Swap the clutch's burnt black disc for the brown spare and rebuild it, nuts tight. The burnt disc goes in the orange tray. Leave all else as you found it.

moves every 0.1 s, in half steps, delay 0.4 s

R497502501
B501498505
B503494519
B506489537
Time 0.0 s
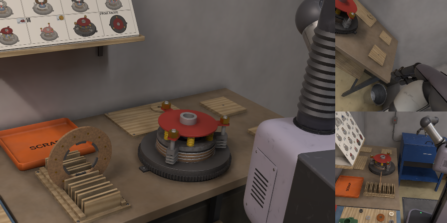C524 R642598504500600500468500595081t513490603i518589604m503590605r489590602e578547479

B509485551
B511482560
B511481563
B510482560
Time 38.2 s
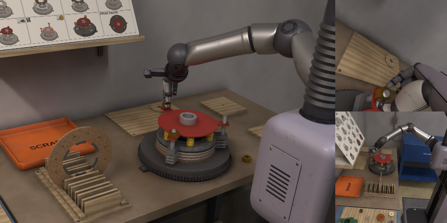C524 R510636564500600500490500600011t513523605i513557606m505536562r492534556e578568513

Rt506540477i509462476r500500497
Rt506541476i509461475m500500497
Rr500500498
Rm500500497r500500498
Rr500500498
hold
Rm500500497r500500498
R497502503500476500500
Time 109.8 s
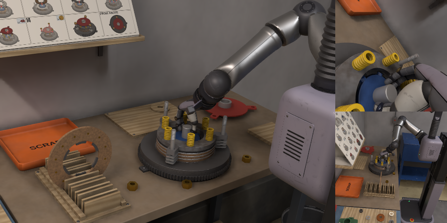C524 R526647542506600504442500581031t513517604i520560605m505561605r492534556e598560542

Rt500499500i500499500m500498500
Rt500510497i499494498m500496498r500500499
Rt501521493i498490496m500492496r500500497
Rt503528490i498485495m500488495
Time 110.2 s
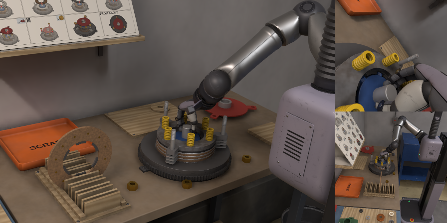C524 R526647542506600504442500581024t513520605i520556606m505557605r492534556e598560542

Rr500500497
Rm499488495
Rt502526490i497485495r500500498
Rr500500498
hold
Rr500500498
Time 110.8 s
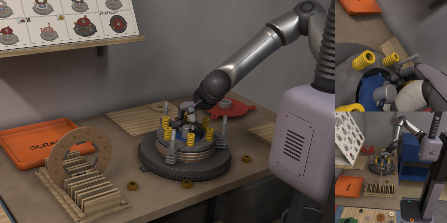C524 R526647542506600504442500581020t513523604i521555605m505556604r492534551e598560542

hold
hold
Rr500501499
R503502499
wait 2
R503496499r500501499e498510506
R503490499e500508504
R501486498
R502480496
R500472496
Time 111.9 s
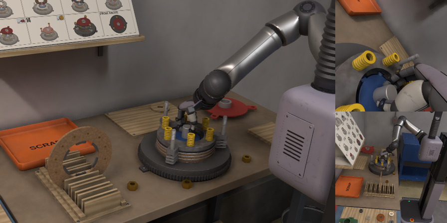C524 R526647542506600504441500581020t513523604i520555605m504556604r492535548e598560542

R500470494
R500464496
R502464496
R502464496
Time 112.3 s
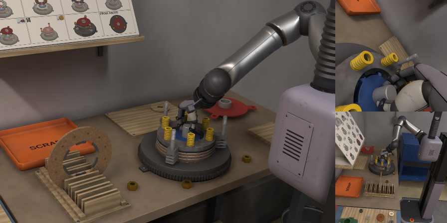C524 R526645543506600504442501581020t513523604i520555606m504556604r492536547e599560542

R502468494
R500468496
R500472496
R500478496
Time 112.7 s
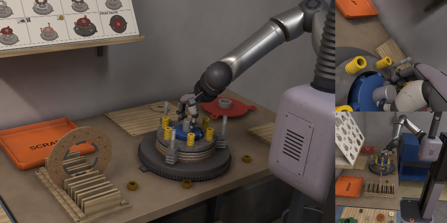C524 R526640543506600504442500581020t513523604i520555606m504556604r492536547e601557541

hold
hold
hold
hold
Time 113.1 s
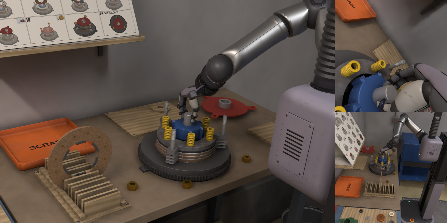C524 R526636543506600504442500581020t513523604i520555606m504556604r492536547e603555540

hold
hold
R500496494
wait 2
R500478494503500499500t501526490m501489496r500501500
R500462494
R500446494503500499500e506492496
R500440494503500499500
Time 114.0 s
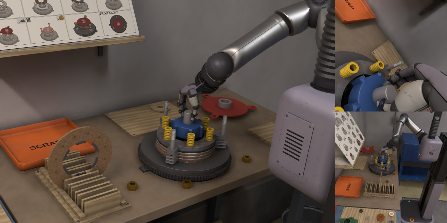C524 R526635542506600504442500581020t513523604i520555606m504556604r492536547e603555540

R502430494
R501420498
R493422517
R482434538
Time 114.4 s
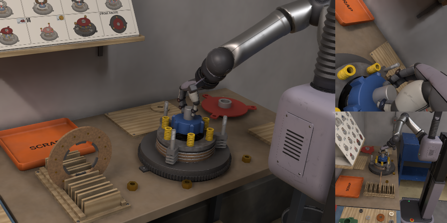C524 R526628542507600505442500581020t511523604i520555606m506557605r492536547e605552539

R469460569e484522513
R460482592t504526490m499487495e469536522
R456496605
R457498610
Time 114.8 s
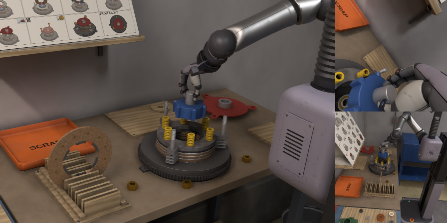C524 R525617544507600506441499581020t511523604i520554606m506557605r492536547e608549536

R457498610
R455498609e436554519
R455500609
R457506603
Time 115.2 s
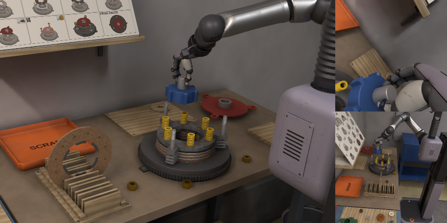C524 R517615563507600505441500581020t512523604i520554606m505556605r492536547e604554539

R464522587502500501500
R472540567
R482560543t505526490
R490574524
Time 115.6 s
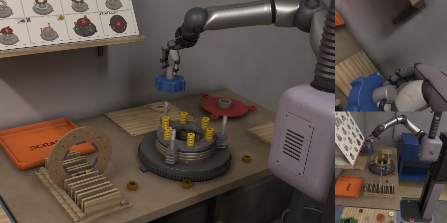C524 R510615580507600505441501581020t512523604i520554606m505556605r492536547e595561542

R495582513e463570506
R497582507
R498582506
R498576506
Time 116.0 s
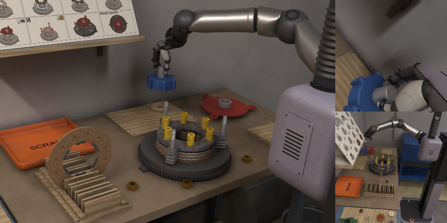C524 R505624593507600505441500581020t513523604i520555606m505556605r492536547e587570543

R499564502
R501548498t501527489
R502534494
R505526493
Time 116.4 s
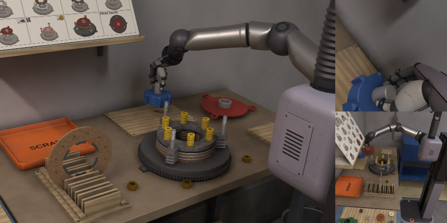C524 R503639596507600505441500581020t514522604i520555606m505555605r492536547e584578544

R505520493
R504518491
R504510491
hold
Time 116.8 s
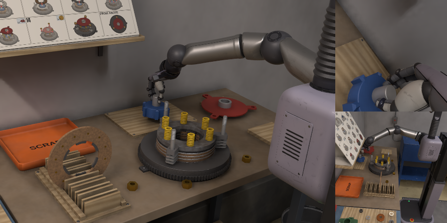C524 R503649597507600505441500581020t514523604i520555606m505556605r492536547e582583544

hold
hold
R505504493t501520493i498488496m500491496
Rt500507498i499496499m500497499
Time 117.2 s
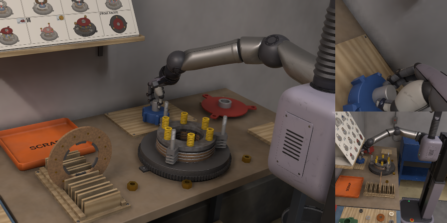C524 R503652597507600505441500581020t514523604i520555606m505556605r492536547e581584544

R506504492t500499500i500501500m500501500
Rt500498500i500502500m500502500
Rt500497500i500503500m500503500
Rt500496500i500504500m500504500
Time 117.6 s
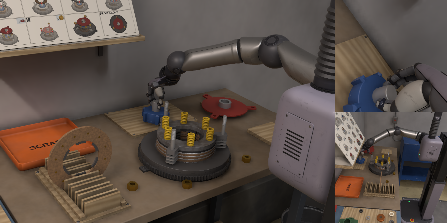C524 R503652597507600506441499581021t513522604i520555606m505556605r492536547e581585544

Rt500490500i500513499m500512500r500498503
Rt499489500i500513500m500511500r500499504
Ri500509500m500508500r500499504
Rr500499505
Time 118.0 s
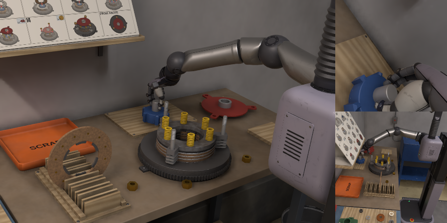C524 R503653597507600505441500581028t513518604i520559606m505559605r492536547e581585544

Rt500499500
Rr500499503
R503494493t500497500i500503500m500503500
R503474493
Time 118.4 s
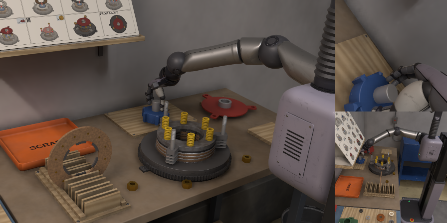C524 R503653597507600505441500581050t513508604i520571606m505570605r492535552e581585544

R503448493
R505416493e497484497
R504392491500502500500e499474493
R507382479498508499500e498464490
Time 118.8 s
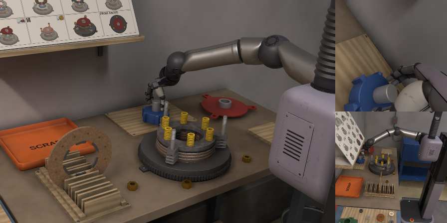C524 R503652597507600505441500581054t513506604i520573606m505573605r492534555e581584544

R510386461497518501500e497454486
R513416432495536502500
R517448405494550504500
R521476387491560505500
